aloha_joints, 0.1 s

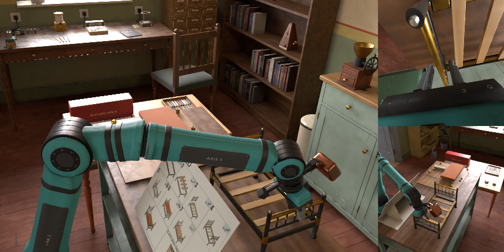R joints 31 11 88 9 62 -25, 750 -375 145, 36 -5 -93, 16 99 1, 35. Base. Camera 13 -867 889, 49 72 -49, 83 -55 3
[0.539, 0.190, 1.532, 0.159, 1.076, -0.431, 0.32, 0.000, 0.000, 0.000]

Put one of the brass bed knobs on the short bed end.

[0.540, 0.180, 1.523, 0.158, 1.096, -0.429, 0.32, 0.000, 0.000, 0.000]
